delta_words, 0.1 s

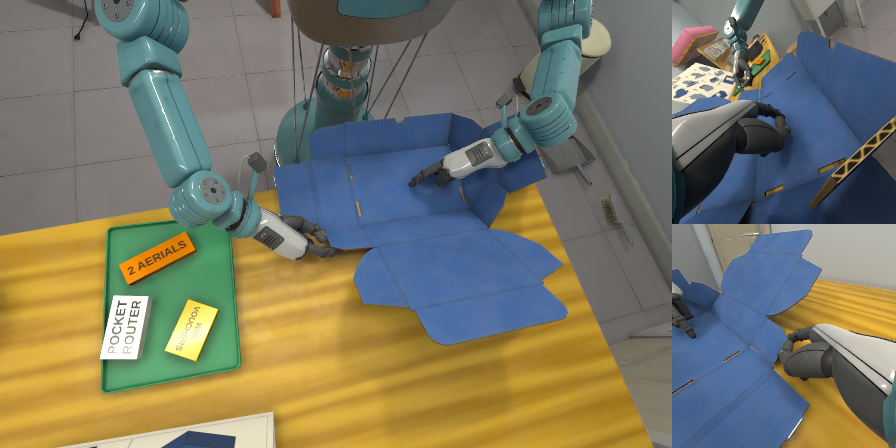R 29 609 196, 50 74 45, 59 9 -80, 0, tips 33 78 95, 29 110 121, 6 41 64. L 304 624 318, -7 100 -3, 92 7 39, 0, tips 33 -78 95, 29 -111 121, 6 -40 64. Base. Camera 1449, 12 94 32, 99 -12 0

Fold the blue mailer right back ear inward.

R up 20 away 22 tipaway 0t500500500i500500500m500500500 L right 1 down 8 away 1 tipaway 1 tipright 2t500500500i497506502m500500500 B500500500
